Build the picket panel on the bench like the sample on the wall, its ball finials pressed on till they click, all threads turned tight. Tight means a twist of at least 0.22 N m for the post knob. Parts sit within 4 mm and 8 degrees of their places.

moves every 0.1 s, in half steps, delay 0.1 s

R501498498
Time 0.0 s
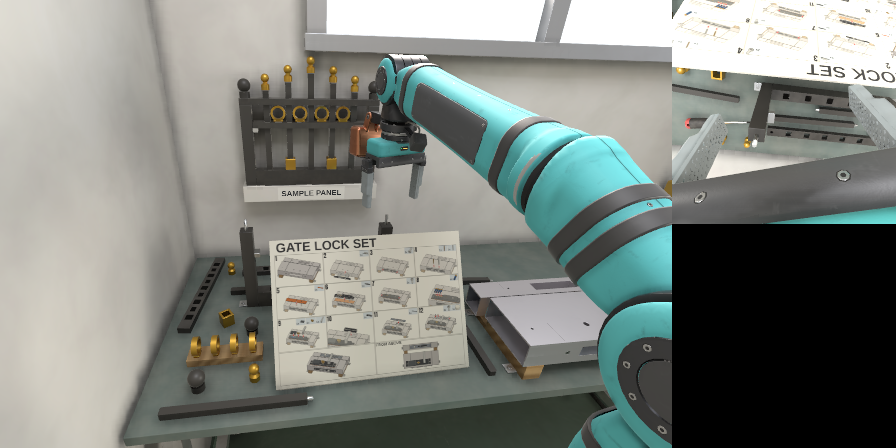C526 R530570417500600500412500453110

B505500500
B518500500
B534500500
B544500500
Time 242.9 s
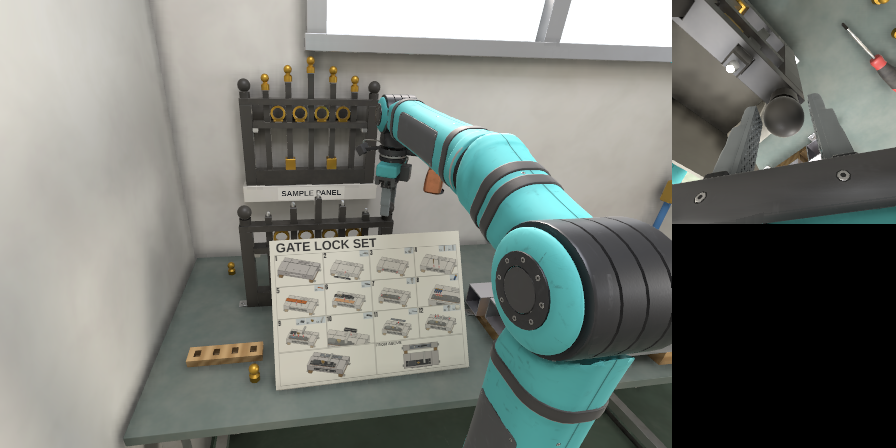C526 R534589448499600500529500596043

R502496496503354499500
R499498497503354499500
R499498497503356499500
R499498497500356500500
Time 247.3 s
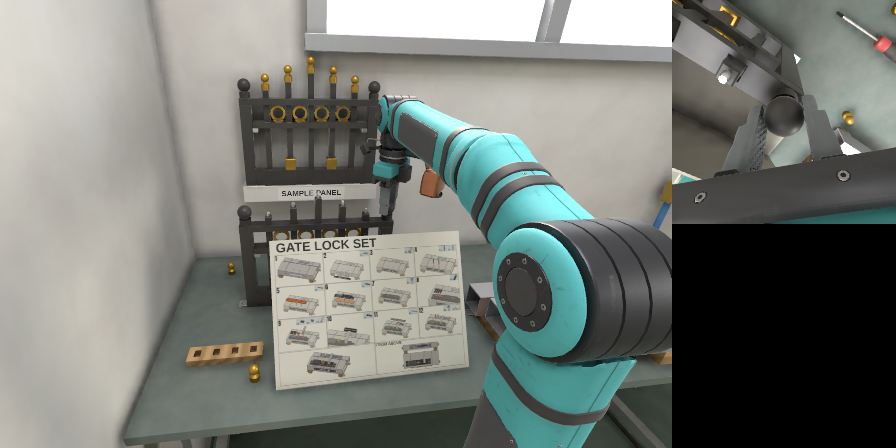C526 R534590448499600501557500582032

hold
hold
R499498497500502500510
hold
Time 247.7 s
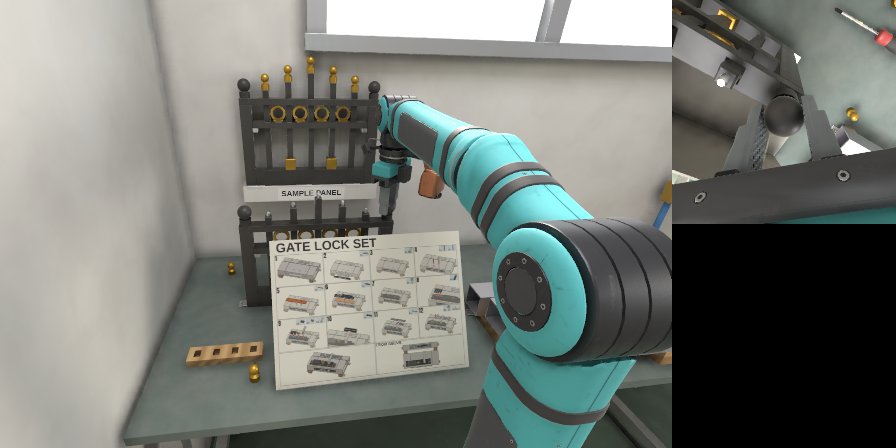C526 R534590448499600501560500580032

hold
hold
R501496498
R501474498
R503448499
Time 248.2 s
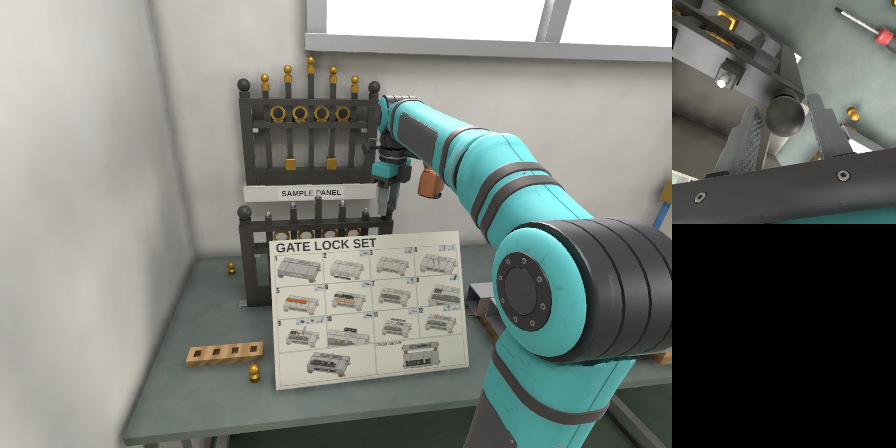C526 R534589448499600501561500580042

R512432511500496500500
R529436531499490502500
R554464561497484501500
R579496587495478502500
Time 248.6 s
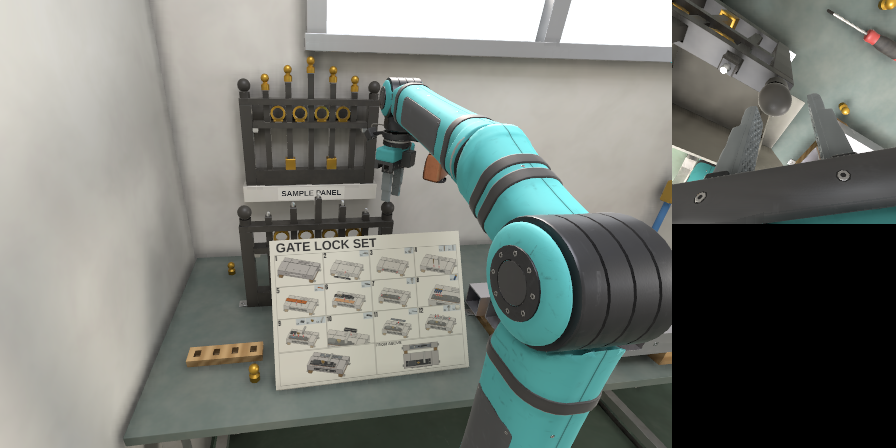C526 R536580450499600500558500581042

R597530601493474501500
R605558603490472502492
R599584593490472502500
R587608585488474501500
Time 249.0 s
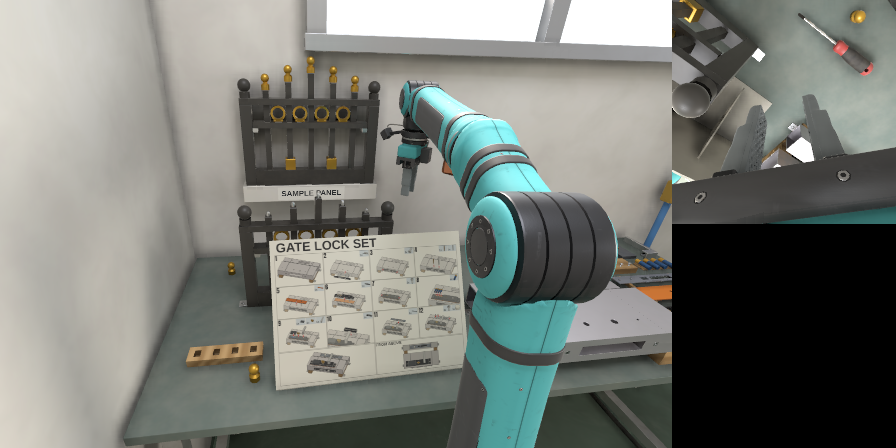C526 R551585467498600496546505589034

R566628578491476500500
R544640576496476498500
R522644576503476499500
R507646580507474499500
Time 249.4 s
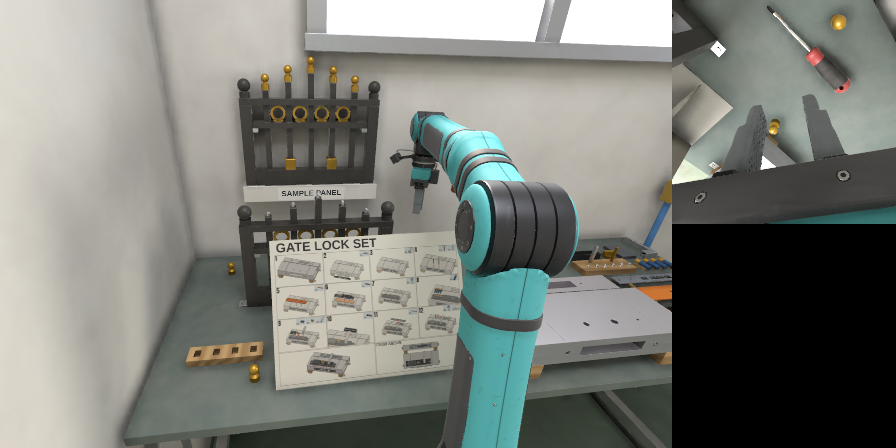C526 R562606480499600490533510594034

R494642582512474499500
R487638583513474500500
R483620572515478501500
R484596557513482500500
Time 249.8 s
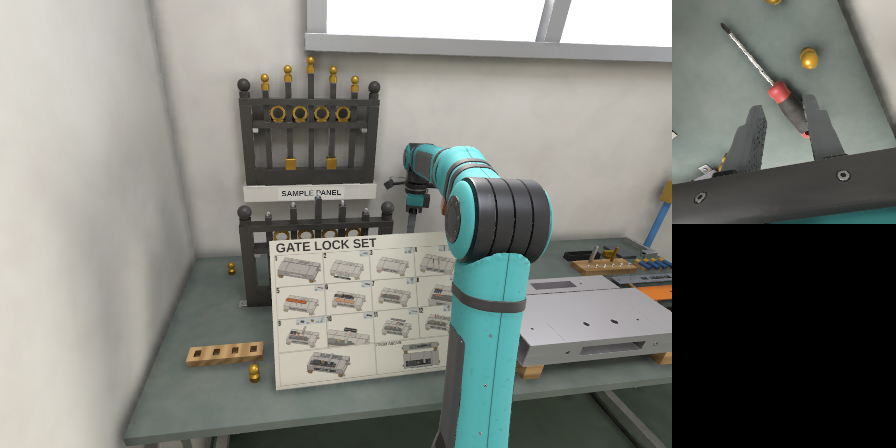C526 R562629494500600495519505598034

R489560535
R494530517
hold
hold
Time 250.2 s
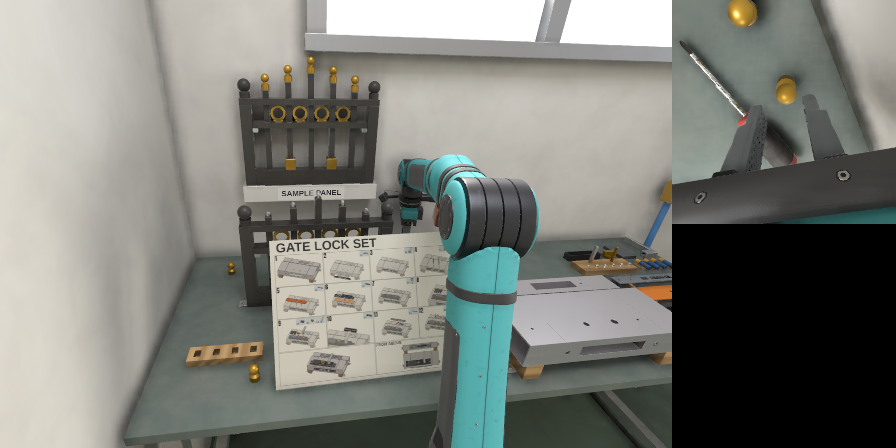C526 R560640500500600500513500599034

hold
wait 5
R499512497
R501530498
R501552498
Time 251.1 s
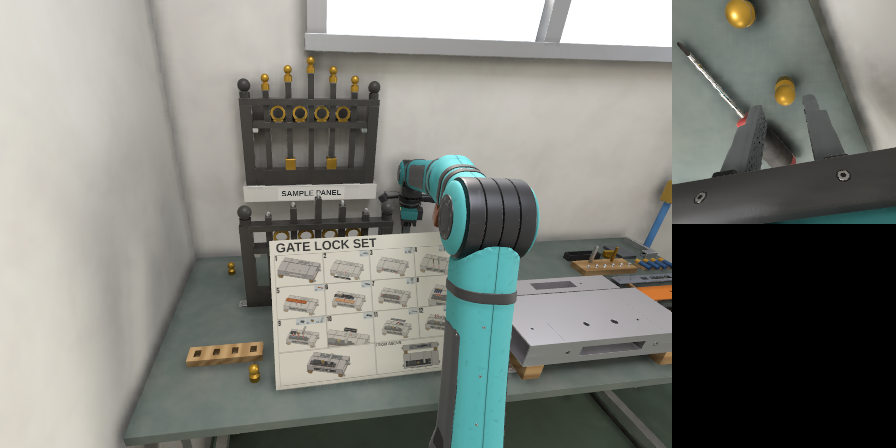C526 R560641500500600500513500599034

R501564498500498500500
R501560498
R499548497
R499532497
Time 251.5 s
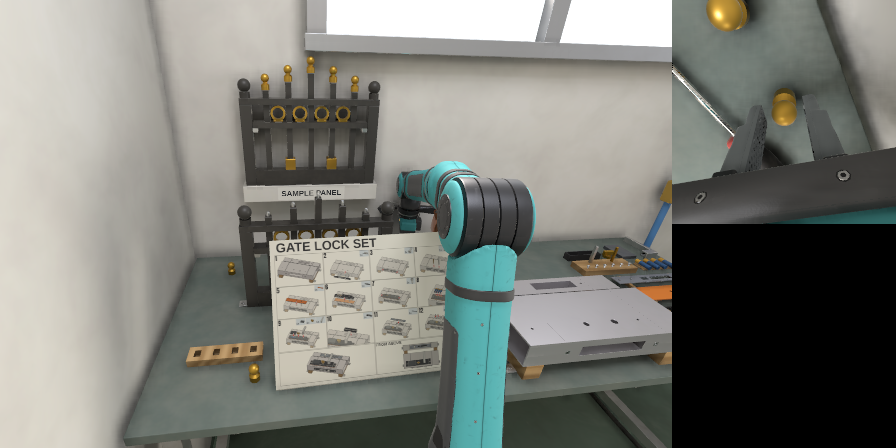C526 R560650500500600500512500599034

R499518497
R500508500
R501504498
hold
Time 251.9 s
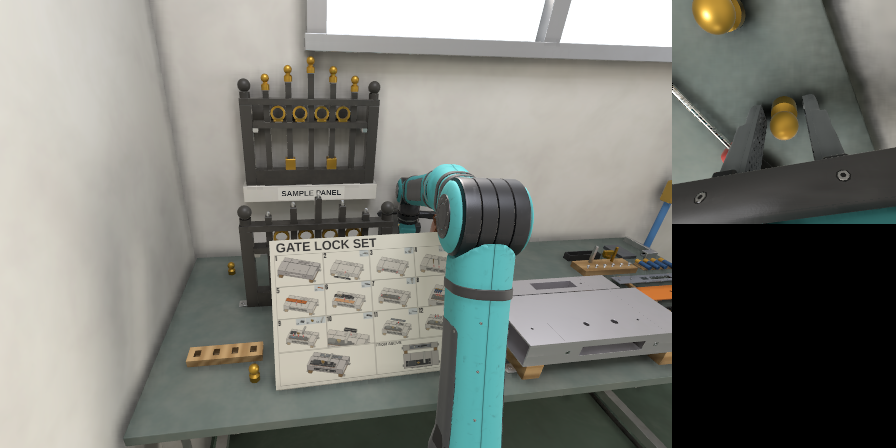C526 R560654500500600500512500599034

R499498497
hold
R499496497502500501466
hold
hold
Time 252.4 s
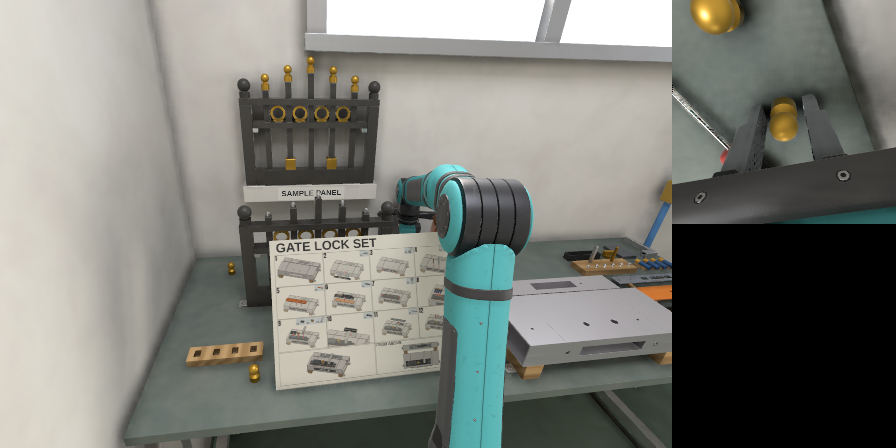C526 R560654500500600500512500599024

hold
R498492499
R499480497
R499466497
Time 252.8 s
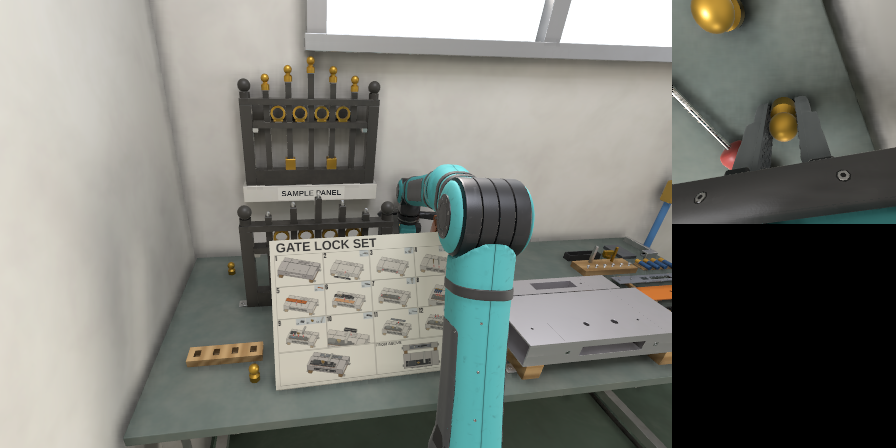C526 R560654500499600501512499599021

R499452497
R499454497
hold
R499484497
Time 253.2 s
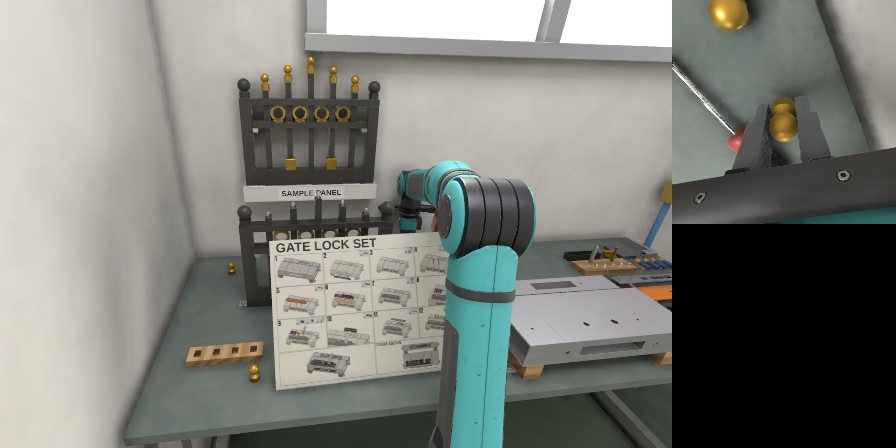C526 R560648500499600501512499599021

hold
hold
hold
R497470487500498504500
R496442478500496509500
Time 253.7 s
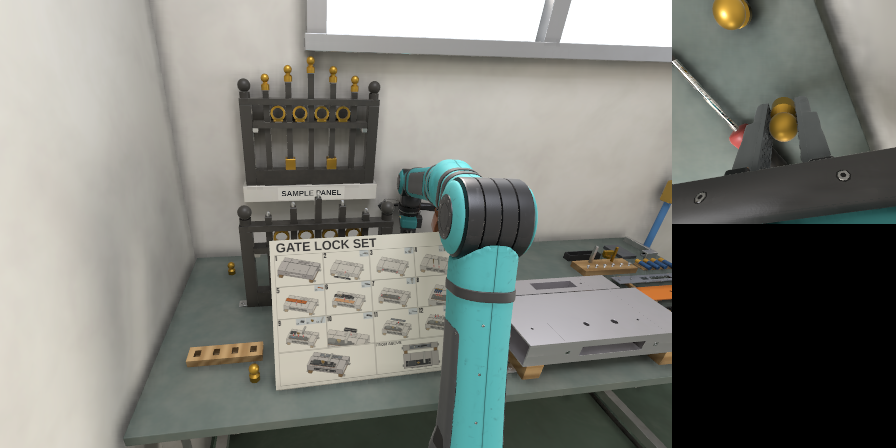C526 R560647500499600501512499599021

R493400461499494515500
R489374447500494518500
R483356437499494520500
R477350430500494518500
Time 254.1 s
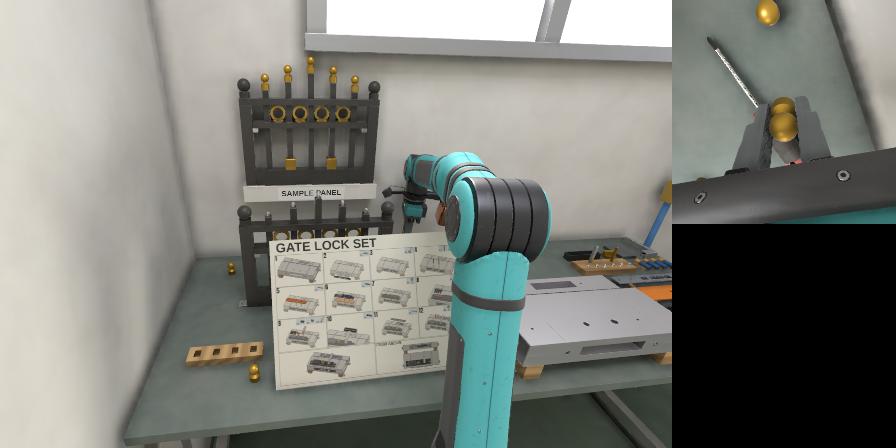C526 R559632494491600500509500600021

R469350428
R464354425
R454358423499500497500
R444364420497502492500
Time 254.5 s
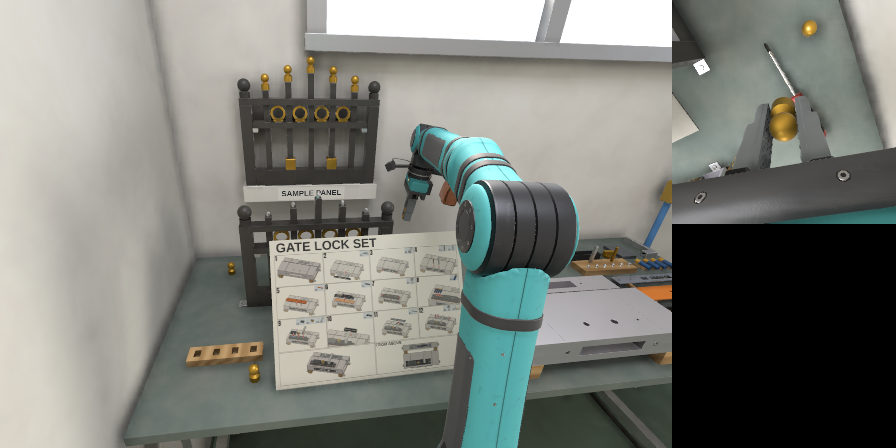C526 R554608483485599500507501600021

R433374416497504485500
R424384412498506481500
R414400405499506479500
R406414398500506482500
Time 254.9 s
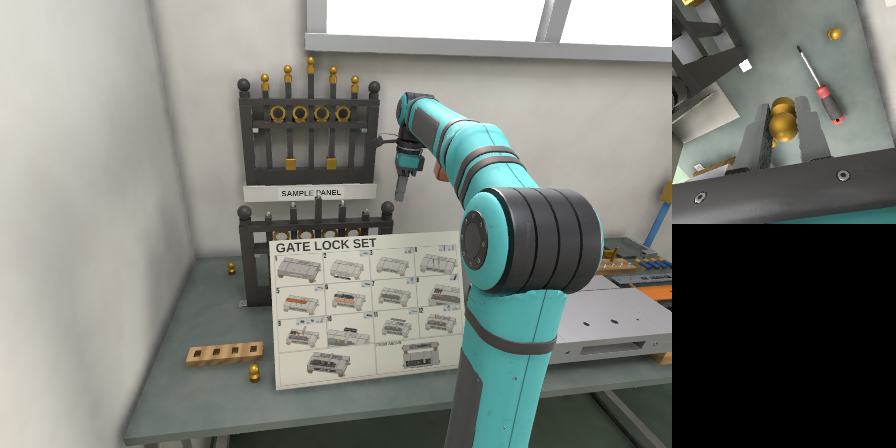C526 R544588470494600500510501600021

R400438393500504487500
R401458395
R411476405500502500500
R429490423
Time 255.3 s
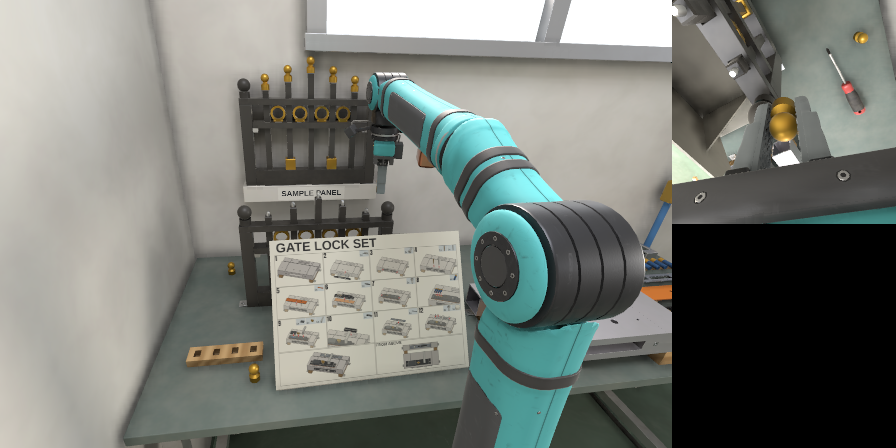C526 R528578453501600500512500599021

R455498452500500504500
R479500476
hold
hold
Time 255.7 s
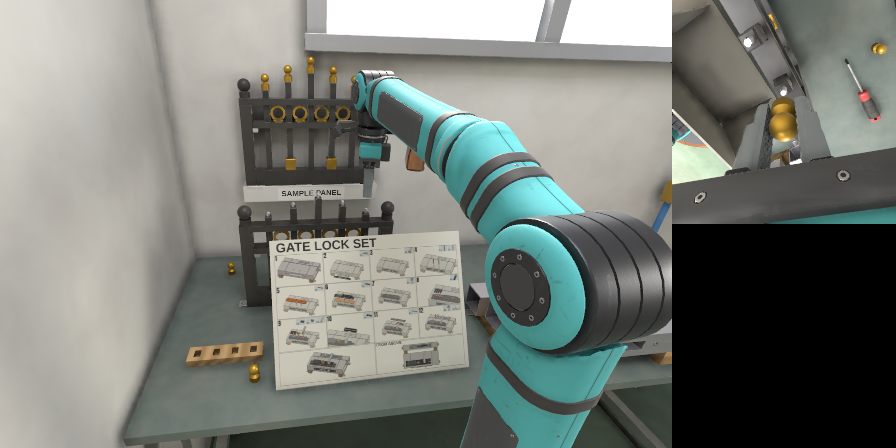C526 R520578446500600500512500599021

hold
hold
hold
R501500498
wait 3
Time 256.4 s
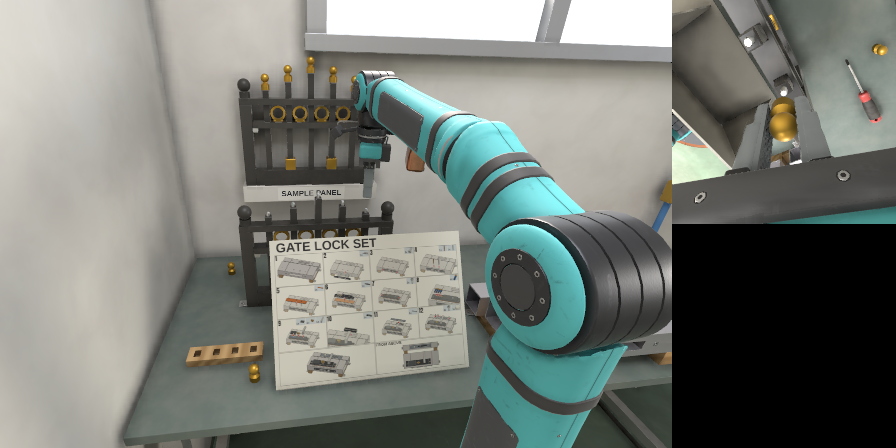C526 R520578446499600500512500599021

R499514497
R499530497
R499542497
R501540498
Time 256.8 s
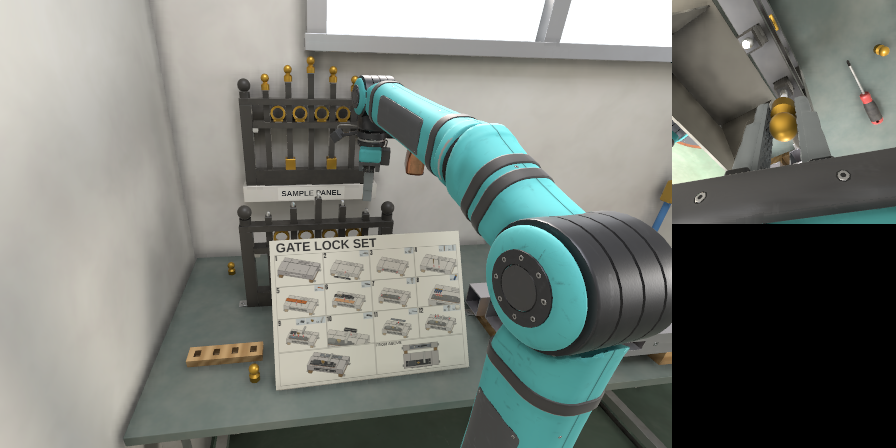C526 R520581446499600500512500599021

R502532496
R502526496
R502522496
R501522498
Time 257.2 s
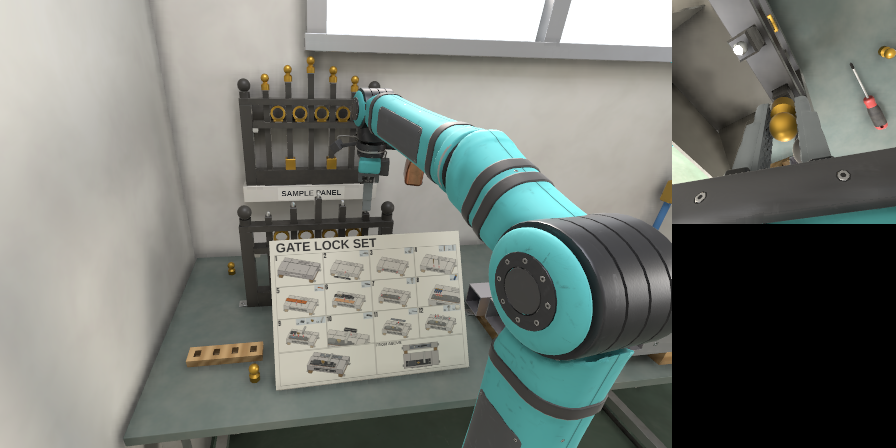C526 R520587446499600500512500599021

R501520498
R499518497
R499514497
hold
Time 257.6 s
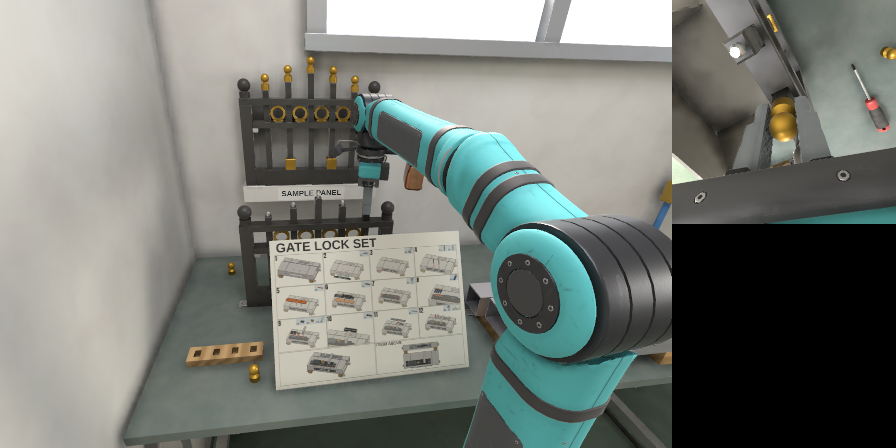C526 R521589445499600501512499599021

R500506500
R500500500
R501498498
hold
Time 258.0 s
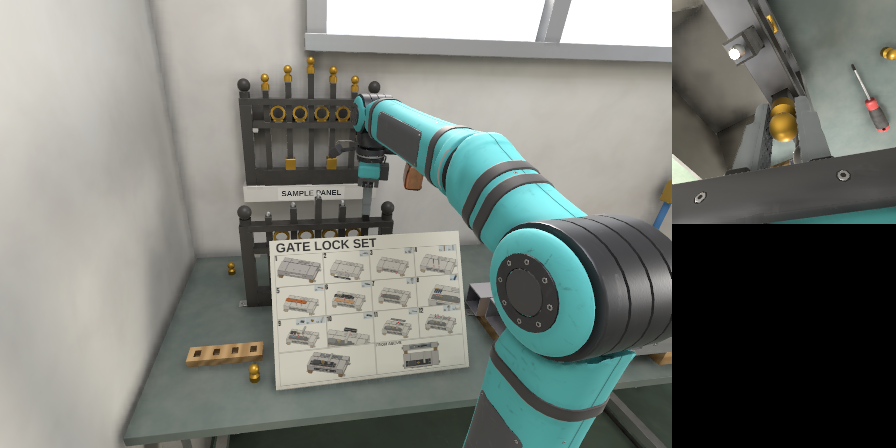C526 R520589446499600500512500599021

hold
R501498498500500500510
R501498498
hold
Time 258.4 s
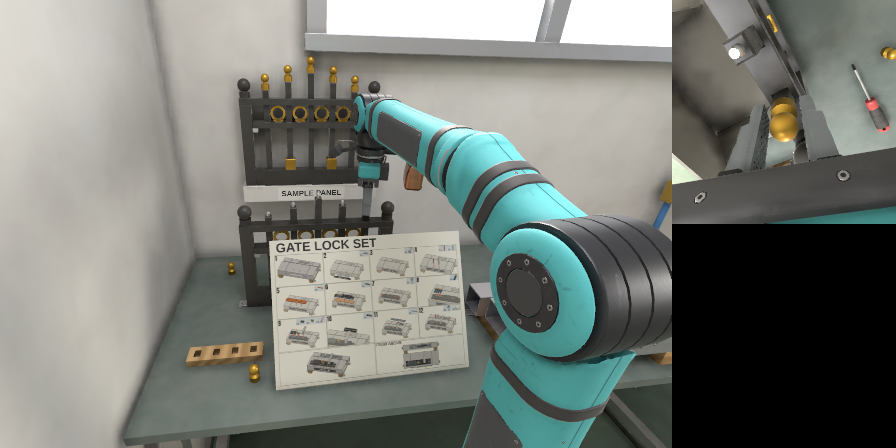C526 R520589446499600500512500599031

hold
R499492497
R499470497
R501444498
R513424497
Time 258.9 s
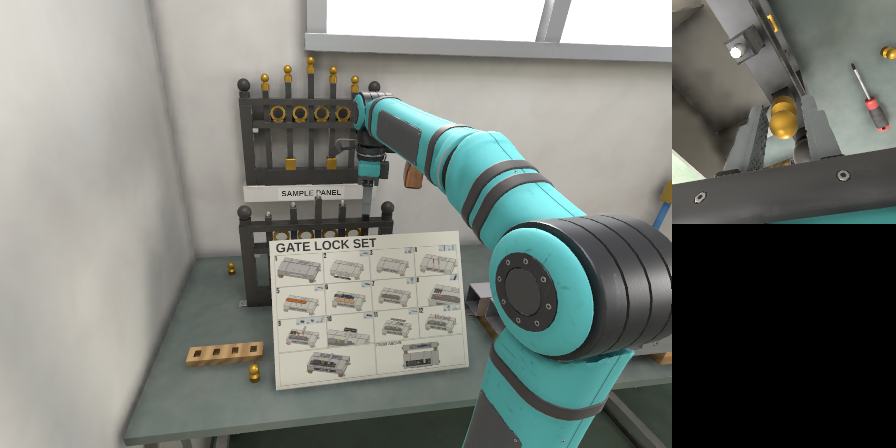C526 R520587446499600500512500599031

R530422495501498498500
R564444494501496498500
R598476494501492498500
R623520496500482500500
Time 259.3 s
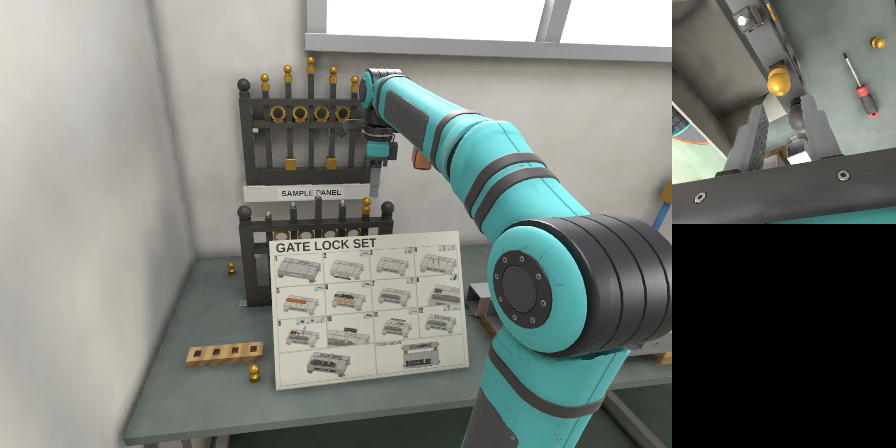C526 R526576445500600501511499599031

R632556500500474500503
R629586503500462500500
R623606505500454500500
R615616503502448501500
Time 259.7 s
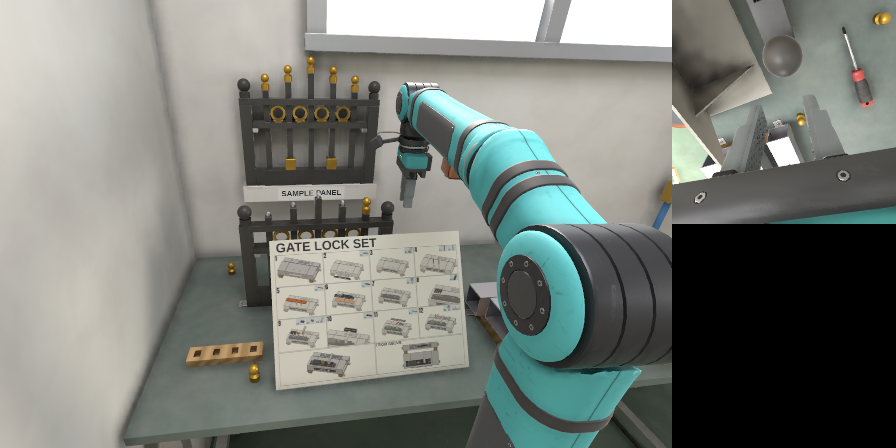C526 R547585446499600500496500600034

R609622502503444499500
R605626502503442499500
R603628501501440498500
R603632501501438498500
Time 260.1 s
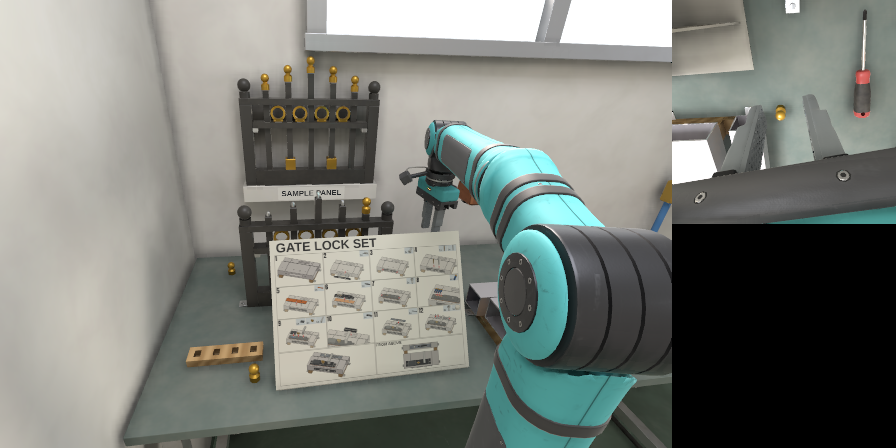C526 R564605447498600501465499594034

R601632500501436498500
R597628500502438496500
R589622501502442496500
R576604501502450496500
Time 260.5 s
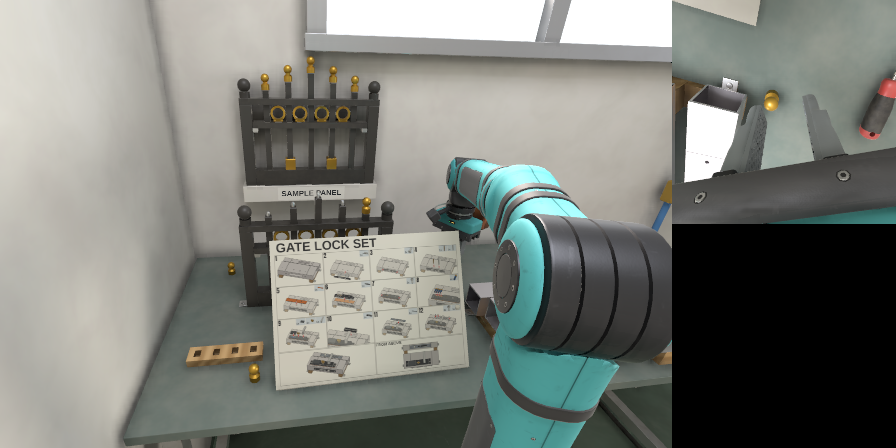C526 R581626447499600500435499576034

R559582499501460498500
R537550498501474498500
R519524498
hold
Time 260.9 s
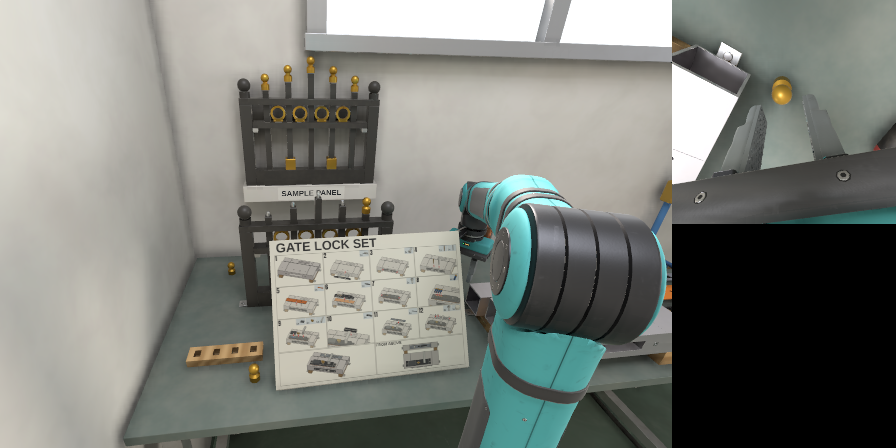C526 R590639447499600500421499561034

hold
R499498497
hold
R499506497
R499522497
R499542497
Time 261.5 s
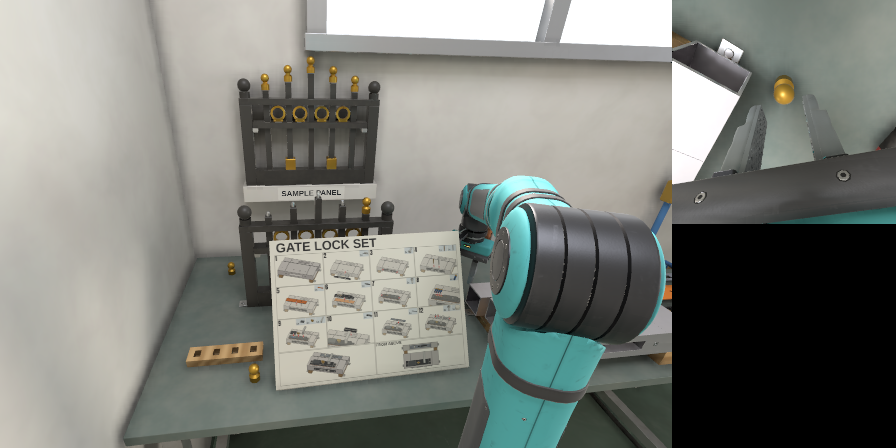C526 R590640447500600501420500560034

R499562497
R499564497
R499556497
R499540497
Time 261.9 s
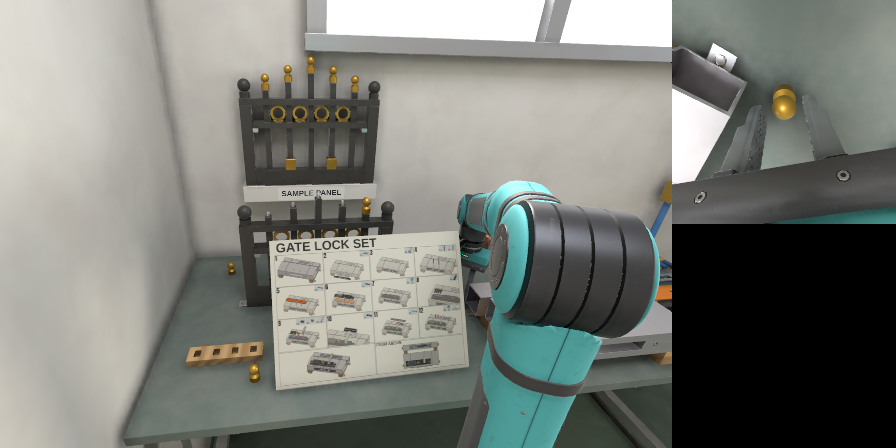C526 R590648447500600500420500560034

R499526497
R499514497
R499506497
hold
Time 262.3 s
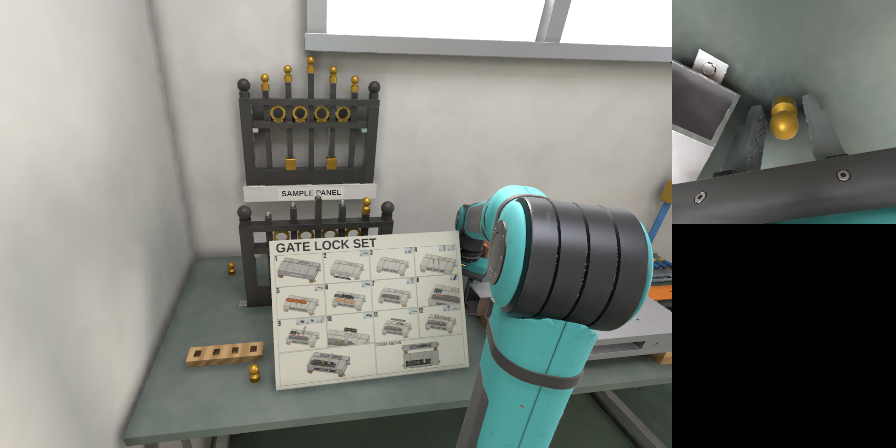C526 R590654447500600501420500560034

hold
R499498497500500500466
hold
hold
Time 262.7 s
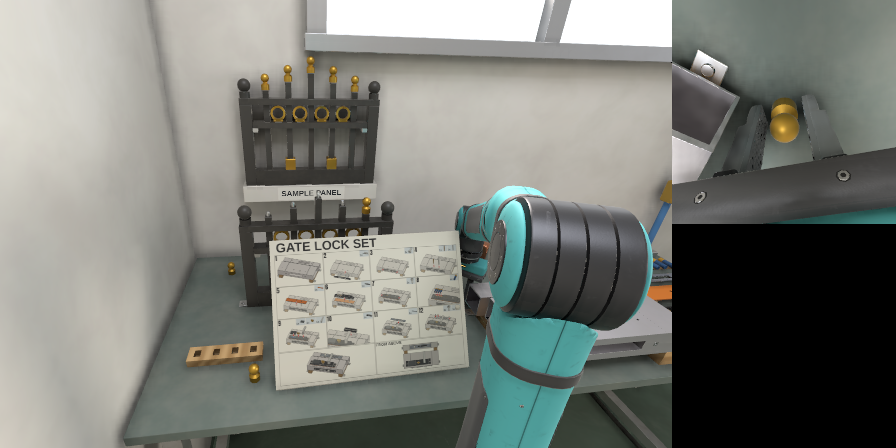C526 R590655447500600501420500560023

hold
R498492499
R499480497
R499466497
R499454497
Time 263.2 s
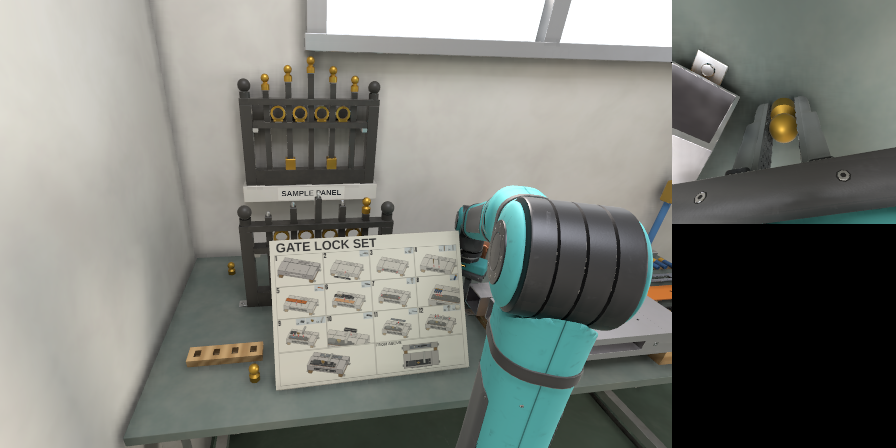C526 R590654447500600500420500560021

R501456498
R500468500
hold
hold
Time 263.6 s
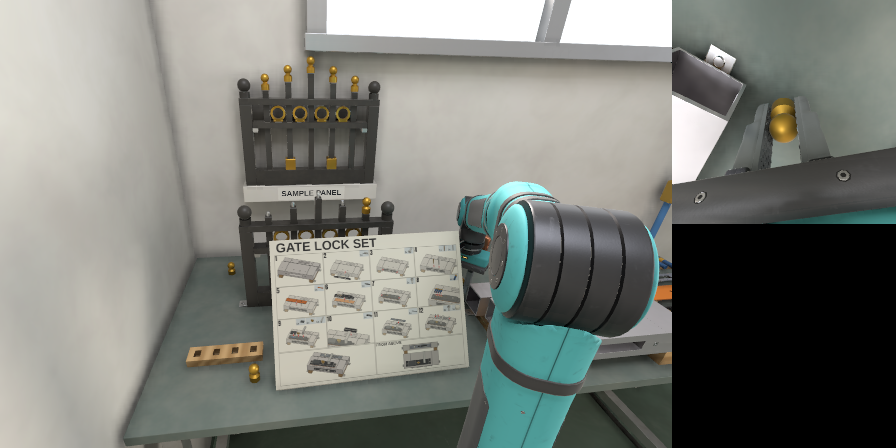C526 R590648447500600501420500560021

hold
R486472497
R472442497
R450404497502498501500
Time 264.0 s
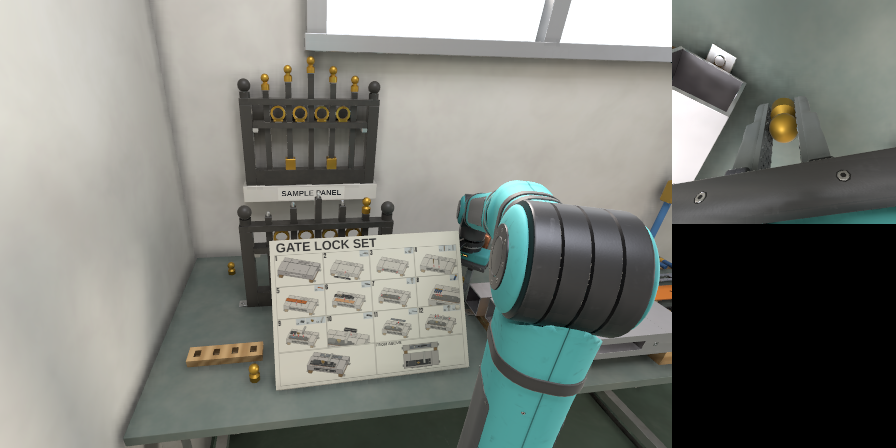C526 R590646447500600500420500560021

R437378497
R424360495502496501500
R417354496
R414352497
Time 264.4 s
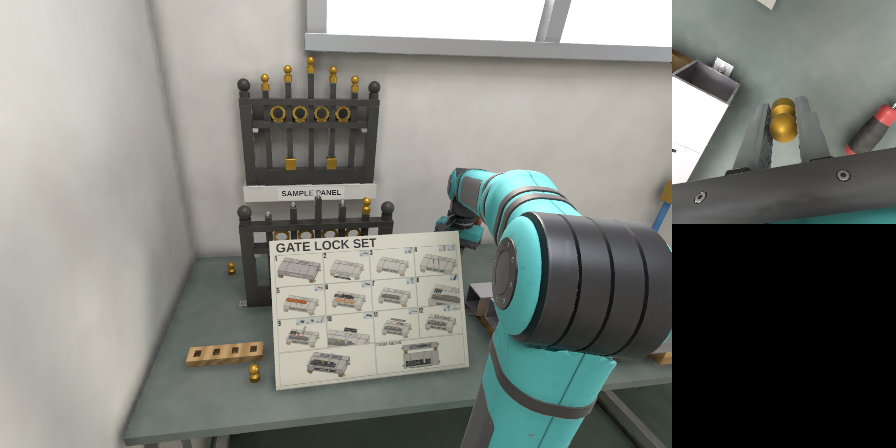C526 R580627447500600501419499559021

R412352496500498500500
R410354497
R405356497499498502500
R401360497
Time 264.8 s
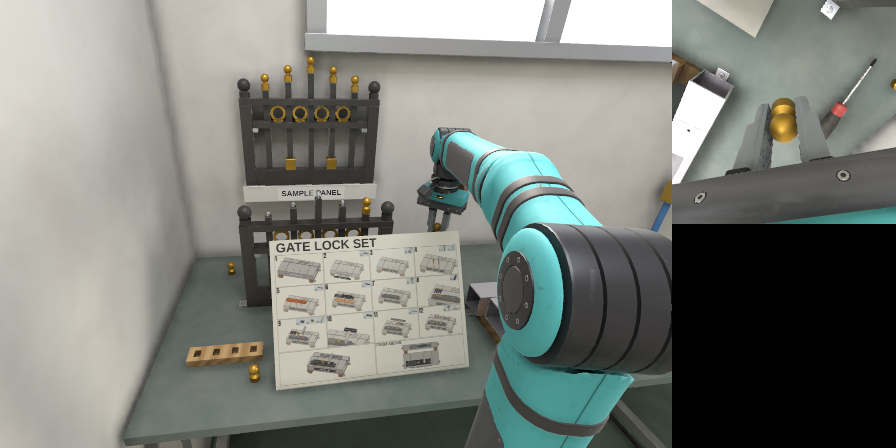C526 R565603447501600501418500558021

R392368496498498504500
R378384496
R364402494496500503500
R350428491
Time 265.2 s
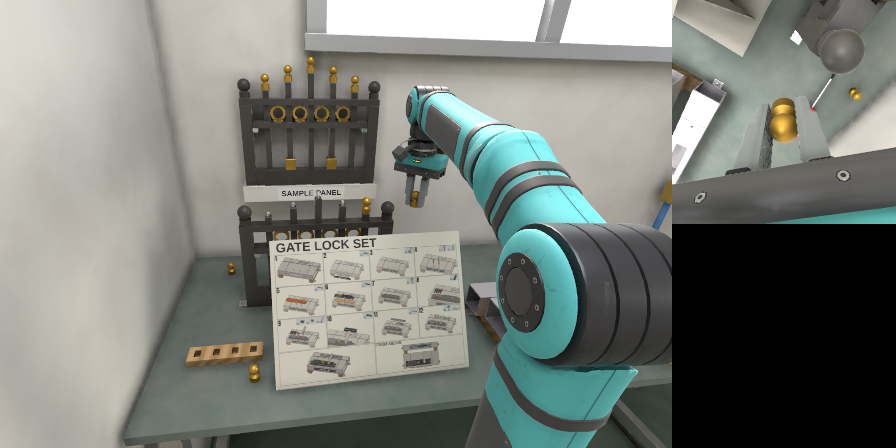C526 R548582447500600501418499557021

R342448489497504501500
R338466487
R344474485500506500500
R366484486
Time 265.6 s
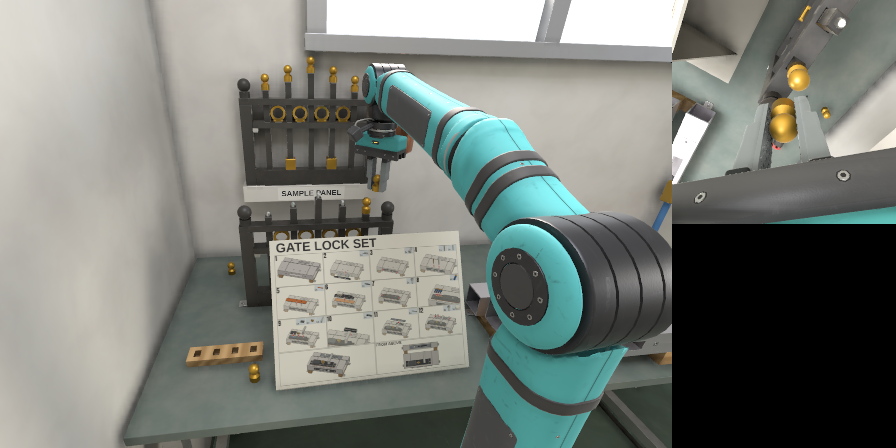C526 R522574445500600500419500559021

R393492486502504501500
R433498491502502501500
hold
hold
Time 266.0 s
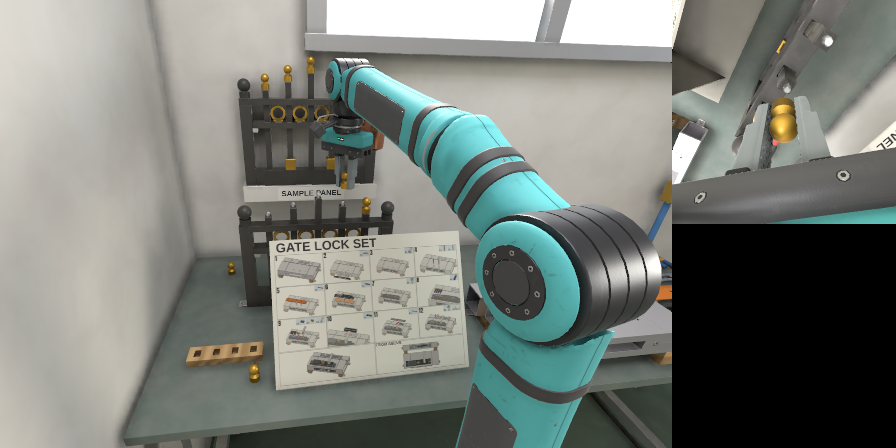C526 R506572444500600501420500560021

hold
hold
R501516498
R500532500
R501542498
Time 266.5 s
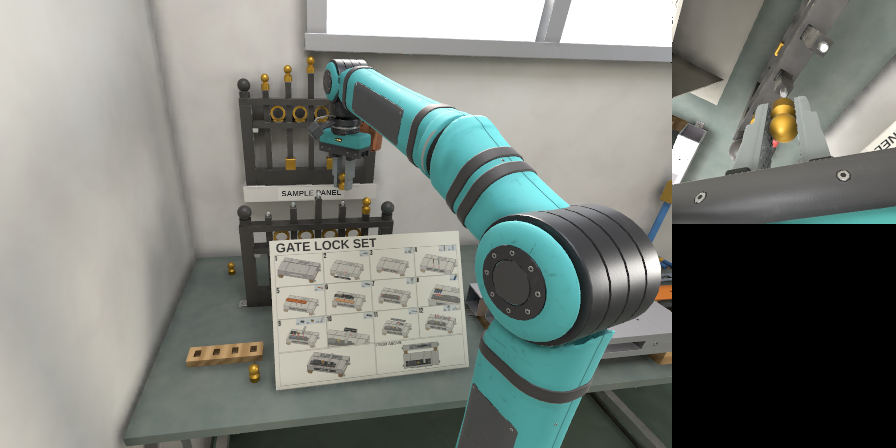C526 R505574444500600501420500560021

R500540500
R501534498
R501528498
R501524498
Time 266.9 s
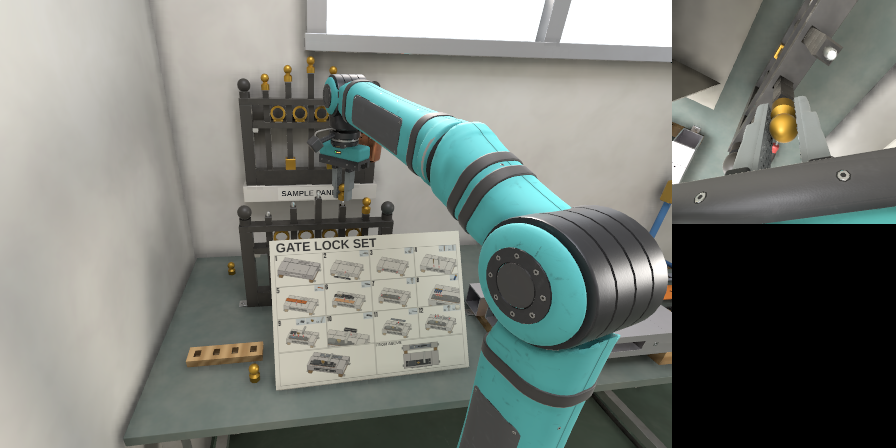C526 R505580444500600501420500560021

R501522498
R501520498
R501518498
hold
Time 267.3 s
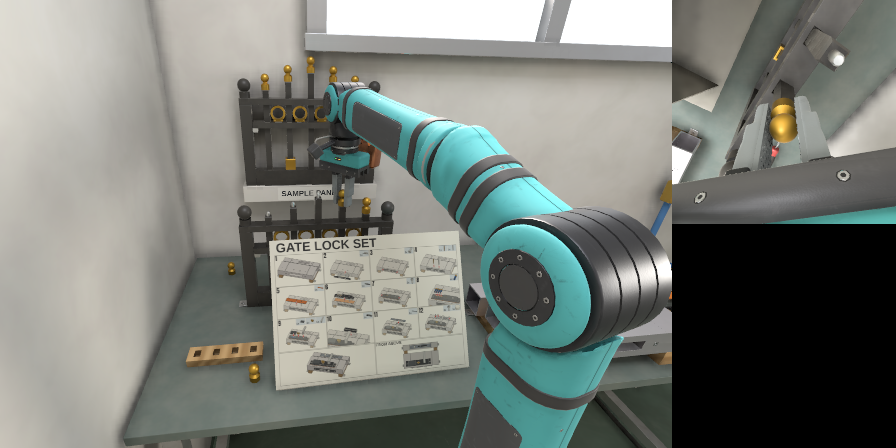C526 R505584444500600501420499560021

hold
R498506499
R498500499
R500498500
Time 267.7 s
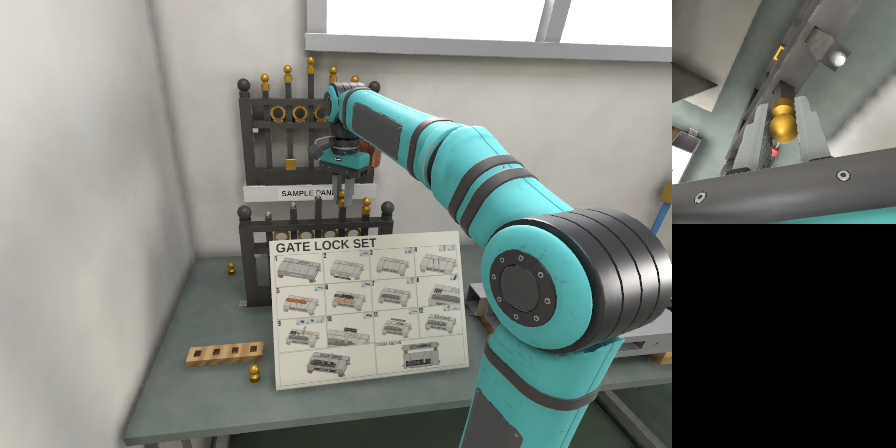C526 R505584444500600501420500560021

R501498498
hold
hold
R501498498500500500510
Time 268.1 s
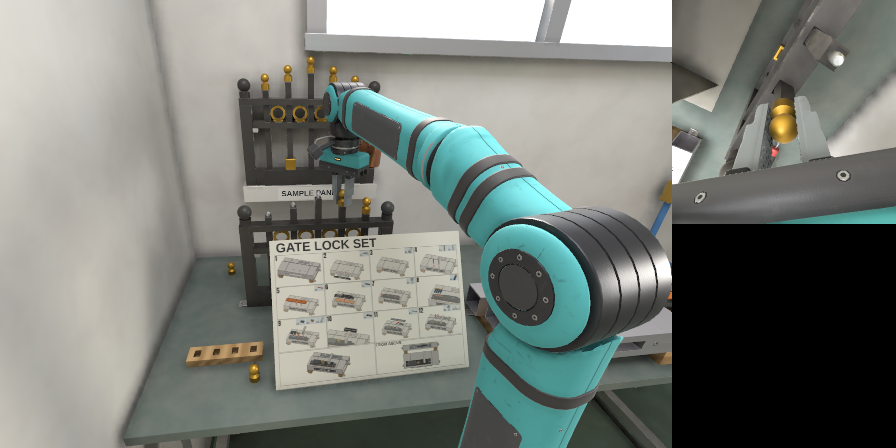C526 R505584444500600501420500560021

hold
hold
hold
R499492497
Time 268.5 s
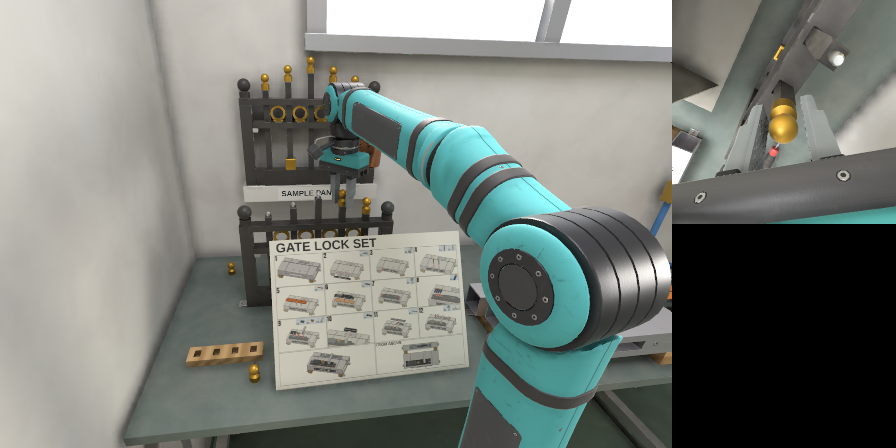C526 R505584444500600501420500560031

R499466497
R499438497500498500500
R494416490502486501500
R487414478503470504500
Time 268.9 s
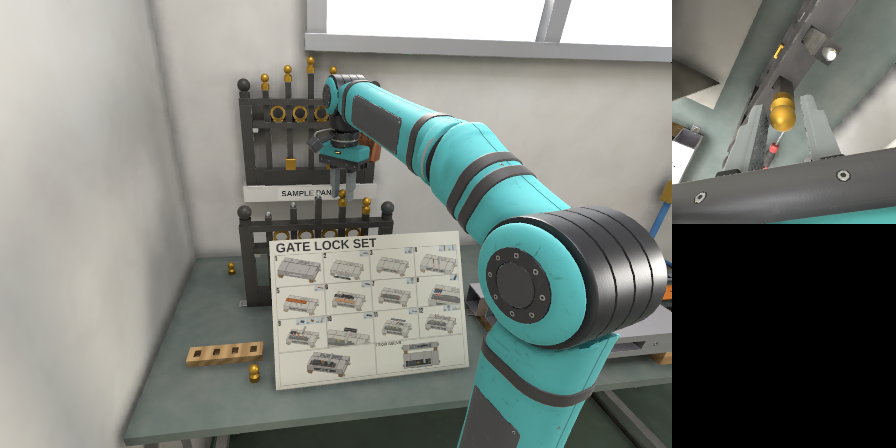C526 R505578444500600501420500560031

R468434452505448507500
R449458424506430510500
R428486398507416513500
R416506383505410512503
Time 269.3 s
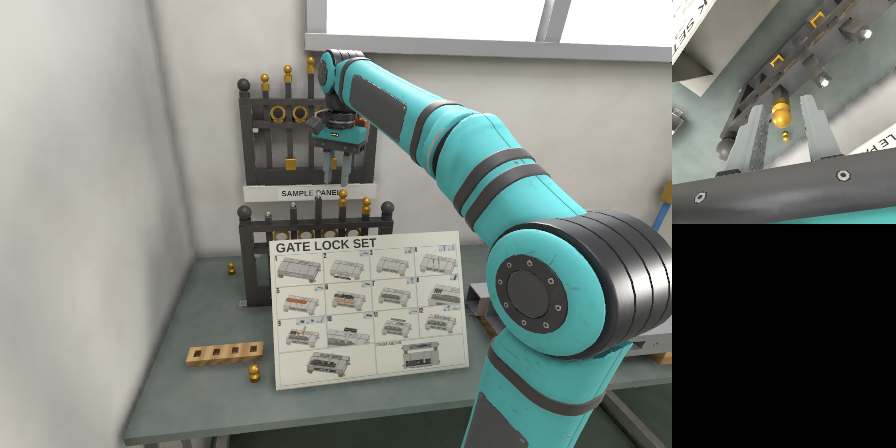C526 R499568436496600503406495534031

R406526371500410509500
R400542366493410505500
R402560367487410500500
R411574371483408498500
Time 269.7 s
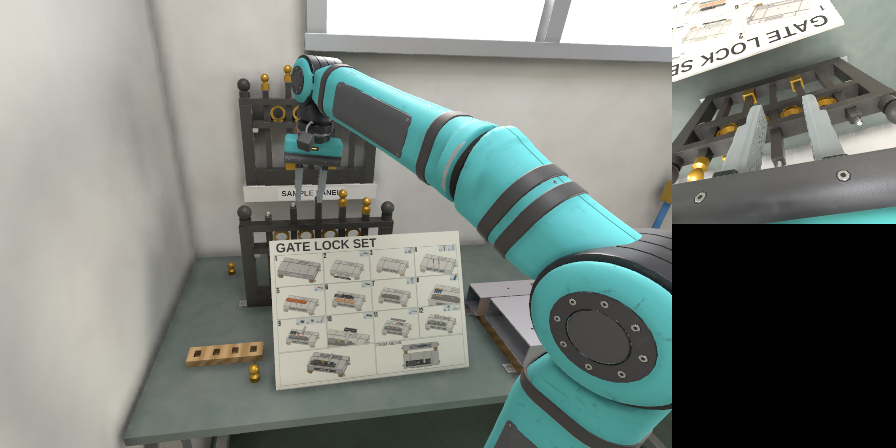C526 R484573416491600499402491484034

R427584384488408496500
R439588395494408499500
R450590405502408501500
R455594412505408503500
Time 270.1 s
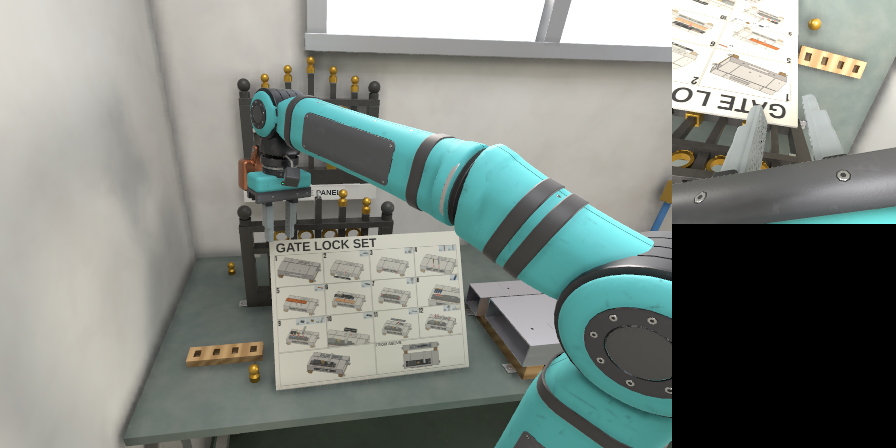C526 R472586398497600491422492438034

R459602418507408504500
R462612425509408505500
R467630429510408503500
R470646435512412504500
